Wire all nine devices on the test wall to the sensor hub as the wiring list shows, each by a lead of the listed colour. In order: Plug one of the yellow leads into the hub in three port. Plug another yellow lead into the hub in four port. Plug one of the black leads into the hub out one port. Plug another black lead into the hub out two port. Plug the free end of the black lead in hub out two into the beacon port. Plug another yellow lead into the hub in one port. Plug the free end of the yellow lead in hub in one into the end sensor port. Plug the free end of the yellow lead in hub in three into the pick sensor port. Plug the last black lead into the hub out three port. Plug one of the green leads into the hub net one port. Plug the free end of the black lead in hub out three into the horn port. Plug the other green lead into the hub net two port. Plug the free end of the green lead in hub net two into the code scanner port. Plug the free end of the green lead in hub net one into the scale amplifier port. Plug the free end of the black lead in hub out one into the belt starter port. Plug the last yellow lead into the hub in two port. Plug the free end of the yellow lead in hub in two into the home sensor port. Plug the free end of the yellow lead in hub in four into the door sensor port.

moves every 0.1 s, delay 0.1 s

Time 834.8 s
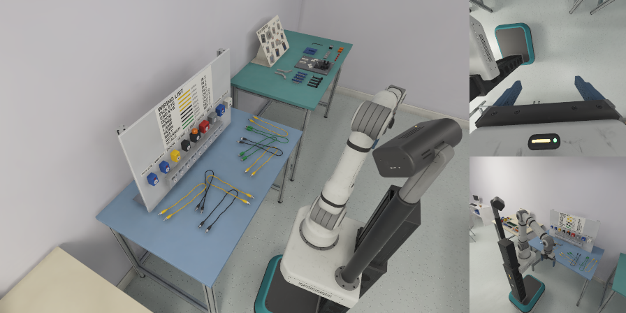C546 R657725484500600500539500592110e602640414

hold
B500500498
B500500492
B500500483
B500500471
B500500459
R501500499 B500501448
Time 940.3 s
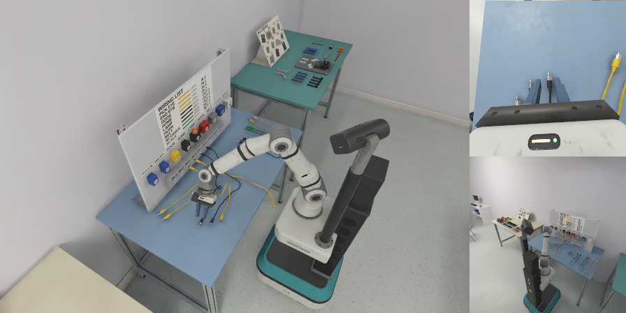C546 R458807432483588456407500536027e546704461

hold
R500510501500499500500
R499519503500498500500
R499523503
R499519502500499500500
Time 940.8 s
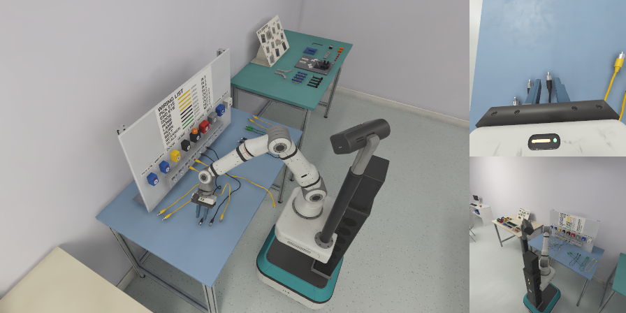C546 R458811433483588456406500535027e544705461

R500515500
R500511500
R500506500
hold
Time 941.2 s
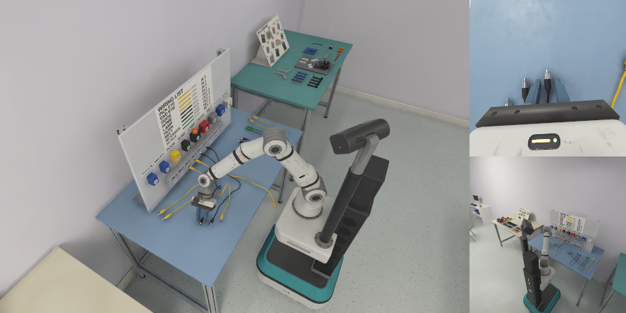C546 R457818433484588456406500534027e540708462

hold
R500500500
hold
hold
R500500500500500500473
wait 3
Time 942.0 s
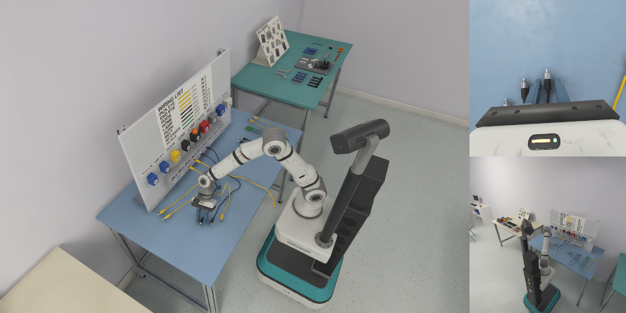C546 R457818433484588456406500534022e540708461

hold
hold
R501493501
R501482502
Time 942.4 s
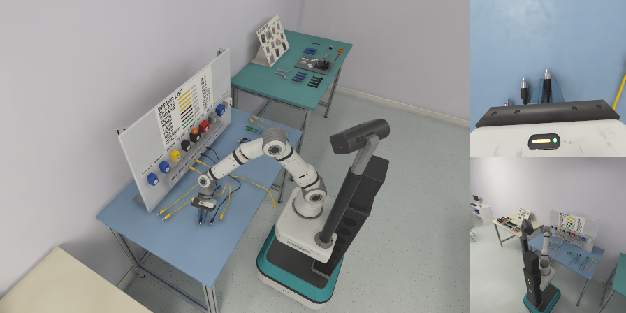C546 R457818433484588456406500534013e540708461

R501469510500505500500
R502459522500512500500
R503457536500520500500
R505461549500526500500
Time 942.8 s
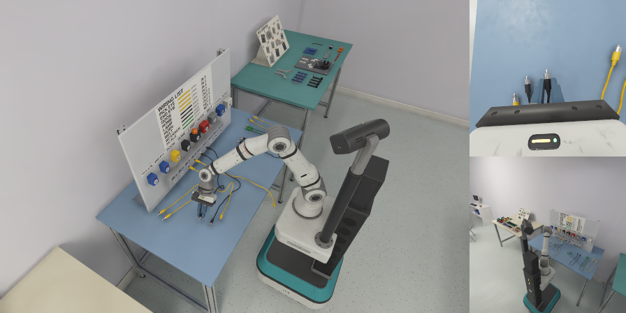C546 R458808437481588457409500541013e546703463

R505469557500531500500
R505472561500534500500
R505475561500536499500
R506476560500537499500
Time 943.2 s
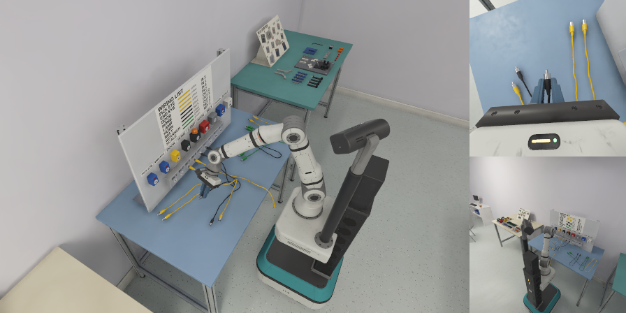C546 R459794459465588468432500574013e561696468

R506477560501537500500
R506476559501537500500
R507476560501537500500
R507475562501537499500
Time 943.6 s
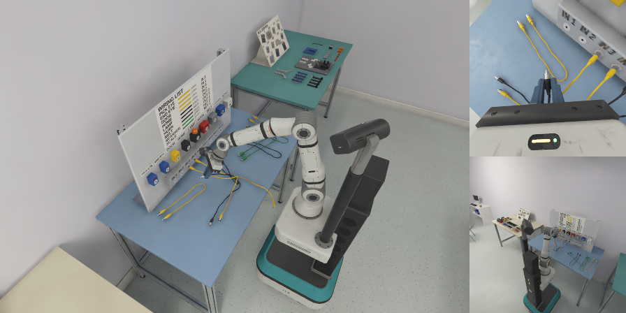C546 R462784483454588488477501597013e571693470

R508475564501536499500
R507475565501534500500
R502477563500530500500
R493481560500525500500
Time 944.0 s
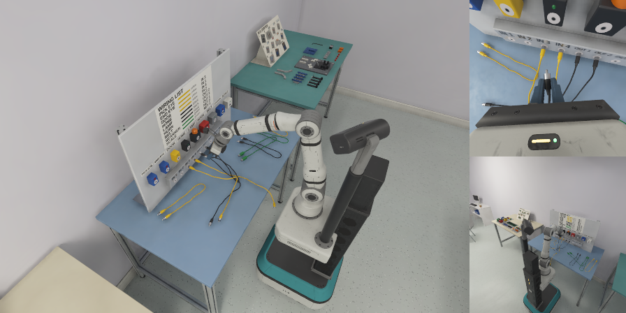C546 R465774508454588511525500597013e575692472

R484487549501517499500
R480495534
R483499518501502500500
R490501508
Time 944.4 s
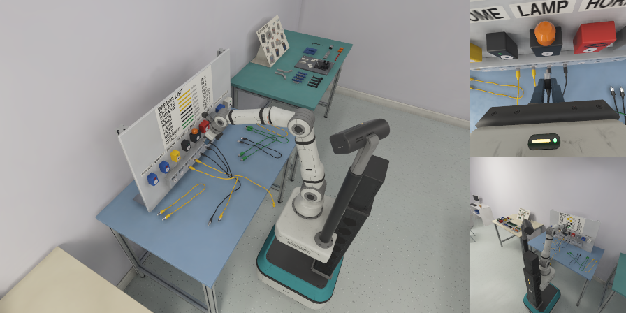C546 R460768527459588523548500588013e568695477

R496499502
R499499500
hold
hold
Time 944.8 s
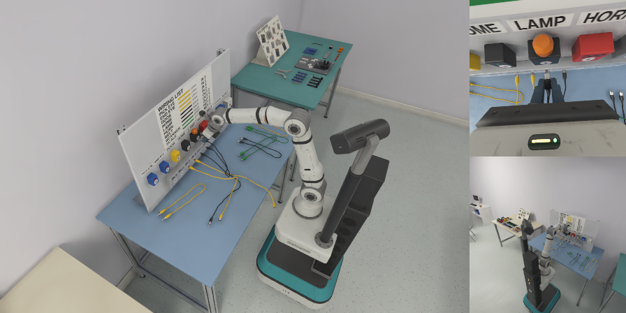C546 R458769529459588523548500588013e565696479

R500500500497500495500
R499501500494500490500
R498502500493500487500
R499502500493500487500
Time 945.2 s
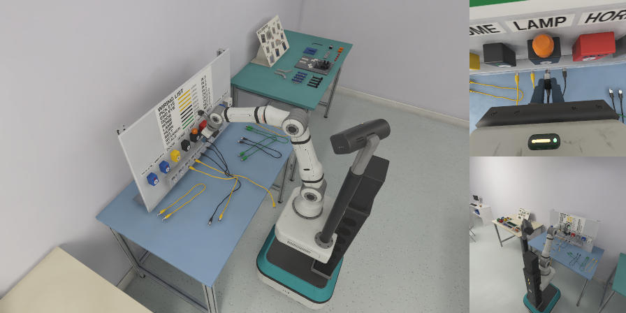C546 R458769529464591520548500587013e562697480

R500500500493500487500
R499500501492500487500
R499501500493500488500
R499500500495500491500
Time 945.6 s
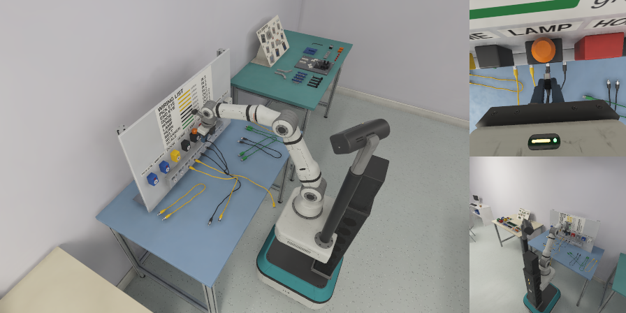C546 R457769529483598509548500587013e550704486

R500500500497500494500
R500500500498500496500
hold
R500499500
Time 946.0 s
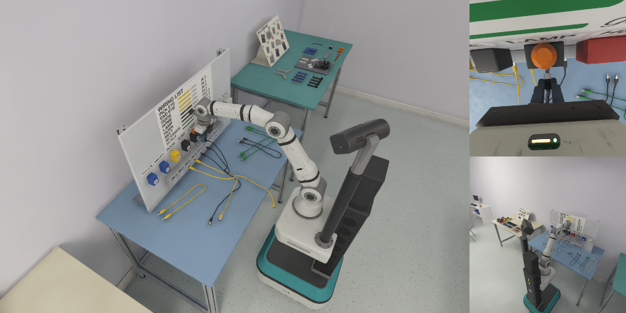C546 R457770529492600504549500587013e546707487

hold
hold
hold
R499500501
R497500502
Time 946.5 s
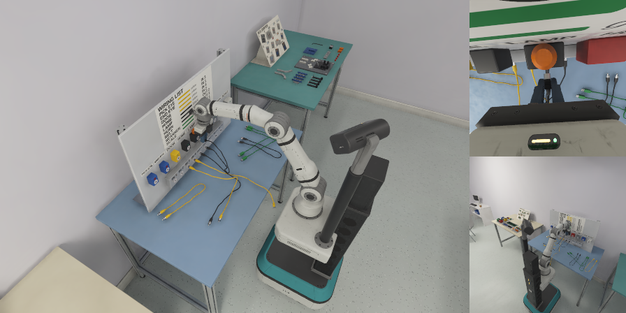C546 R457769529492600504549500587013e546707487

R495501502
R495501502
R495500503
R495499503
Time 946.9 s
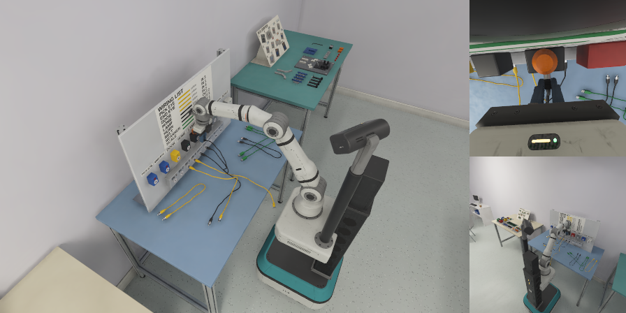C546 R455770530492600504549500587013e544708488

R495500503
R495500503
R493500504
R491500505
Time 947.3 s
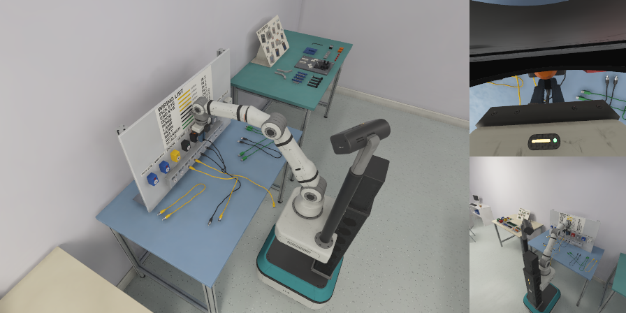C546 R454769531493600504549500587013e543710489

R499501501500500501500
R499501500501500502500
hold
R499499500
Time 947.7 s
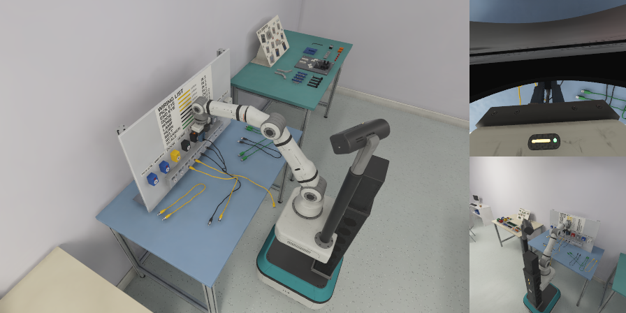C546 R454770531493600503549500587013e543710489

hold
hold
R500500500
R501500500
hold
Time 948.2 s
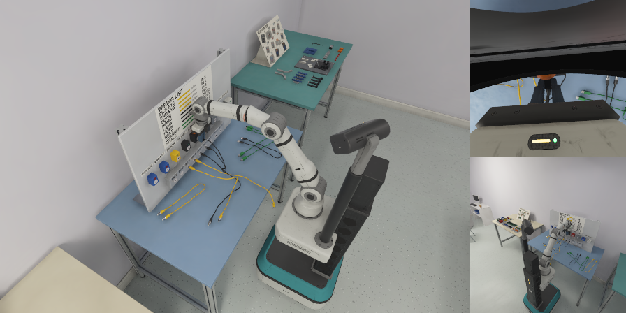C546 R454770531493600504549500587013e543709489

hold
R501499499
hold
hold
R500500500
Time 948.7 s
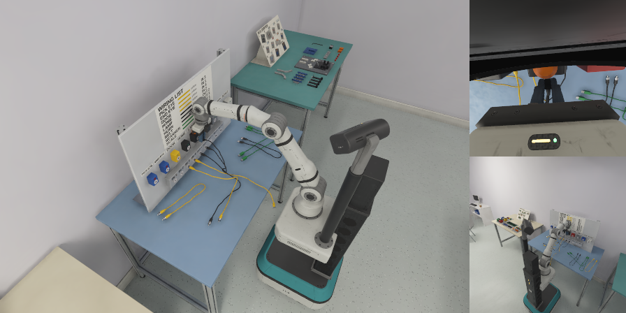C546 R454769531492600504549500587013e543709489

R500500500501500501500
R503500499503500506500
R507499497506500511500
R509497496508500514500
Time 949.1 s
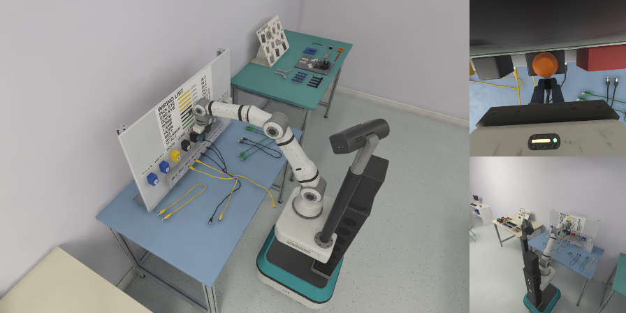C546 R455770531488599507548500587013e545707488

R506497496509500515500
R503499498508500515500
R502498499508500514500
R501498500507500511500
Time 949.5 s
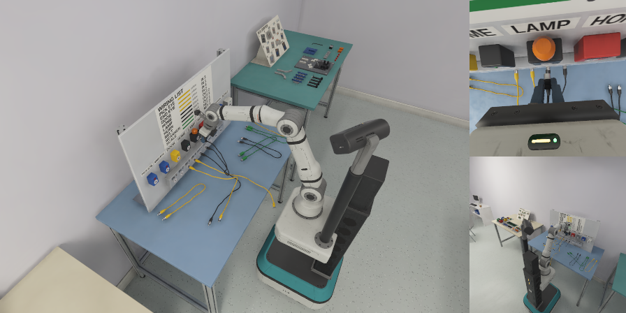C546 R457769529466592519549500587013e561698480

R500498500505500509500
R500499500503500507500
R500499500503500505500
R500499500
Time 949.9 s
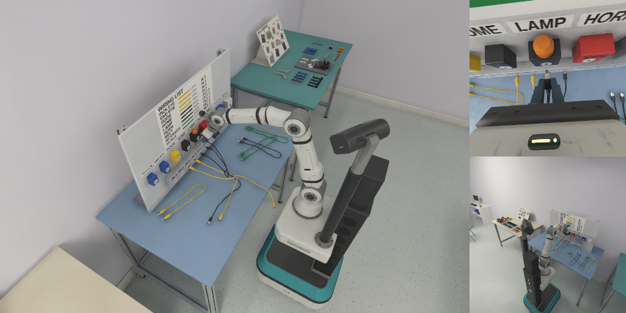C546 R457769529457587524549500587013e565696479

R500500500
hold
hold
hold
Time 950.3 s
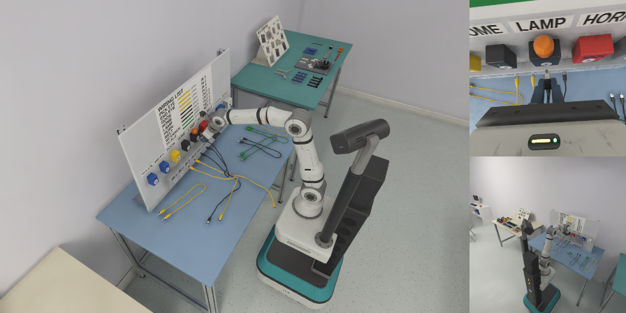C546 R457768529456586525548500587013e566695478

hold
hold
hold
hold
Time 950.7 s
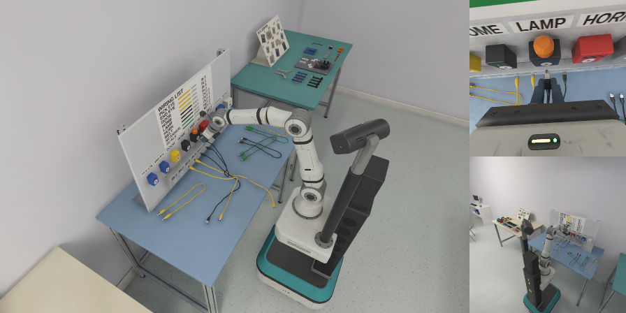C546 R457768529456586525548499587013e566695478

hold
hold
hold
hold
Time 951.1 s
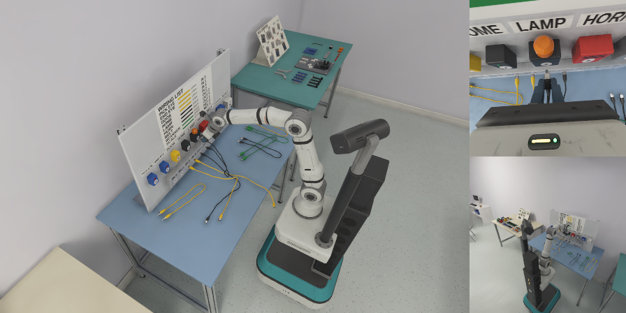C546 R457768529456586525548499587013e566695478

hold
hold
hold
hold
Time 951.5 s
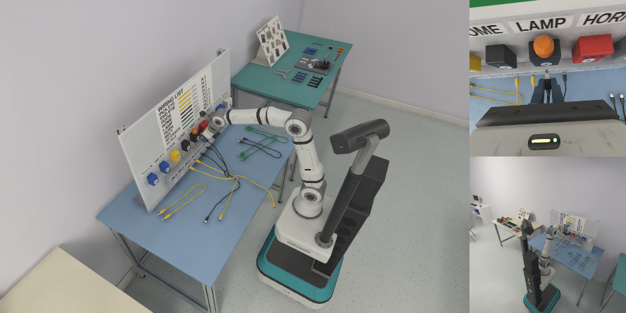C546 R457768529456586525548499587013e566695478

hold
hold
R498500501
R496500502
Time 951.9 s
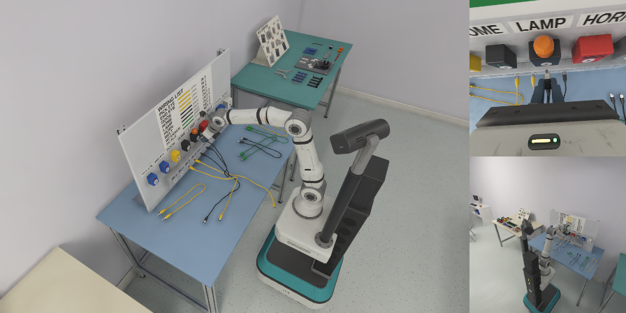C546 R457768530456586525548499587013e566695478

R494500503
R494500503
R495499503500500501500
R495499503
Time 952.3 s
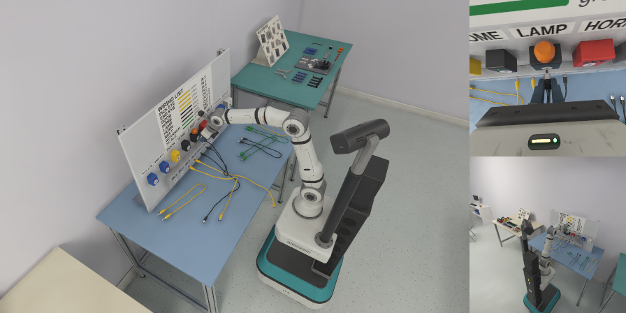C546 R455769531456586525548500587013e564696479

R495499503
R494499503
R494500503
R492500504
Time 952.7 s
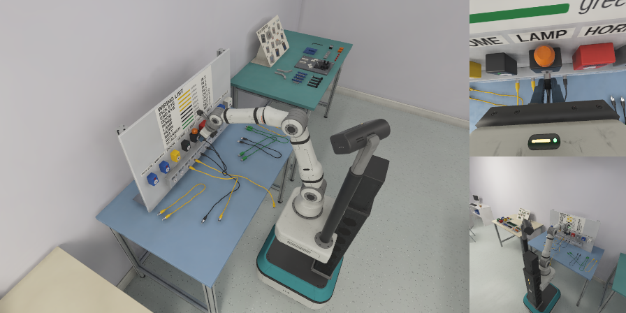C546 R454768531456587524549500587013e562697480

R491500505
R490500505
R499500500500500500500
hold
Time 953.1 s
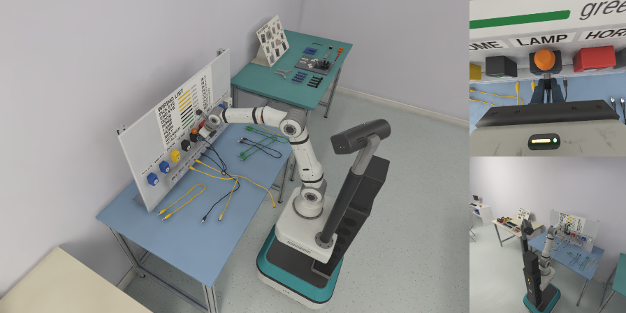C546 R453768532457587524549500587013e561698480

hold
R499500500500500501500
hold
hold
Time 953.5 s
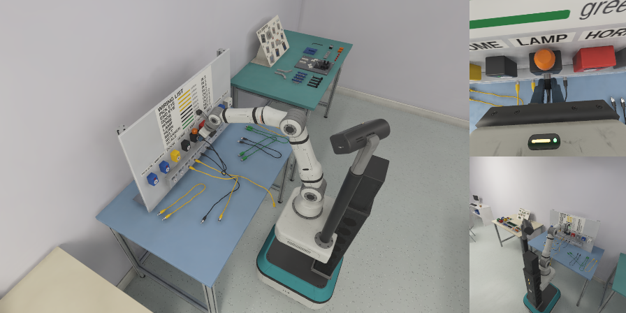C546 R453769532456587524549500587013e561697480

hold
R500499500501500501500
R501499499
hold
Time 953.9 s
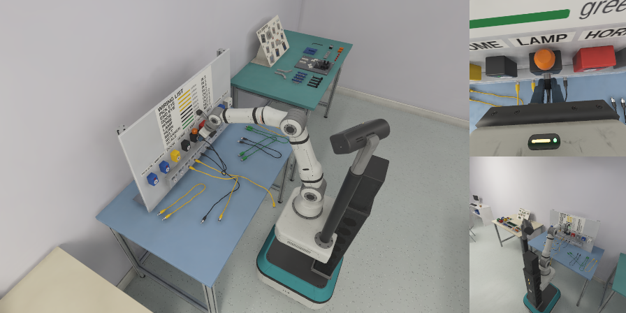C546 R453769532456586525549500587013e562697480

hold
R501499499500500500520
hold
hold
hold
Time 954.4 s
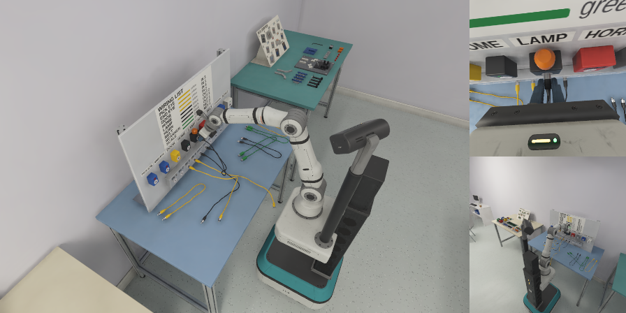C546 R453769532456586525549500587019e562697480

hold
hold
R501499499
R504491496
R506483489
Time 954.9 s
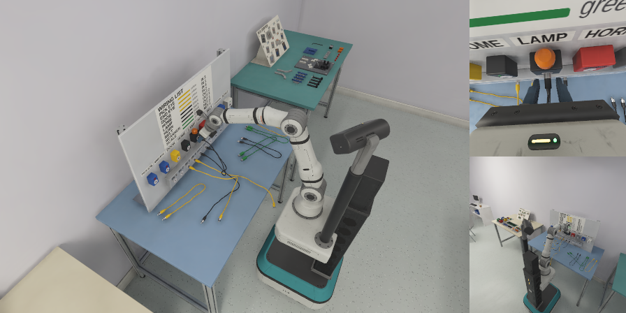C546 R453768532456586525549500587033e562697480

R504482473500498500500
R497490457499495500500
R489503446499491499500
R484514443500488499500
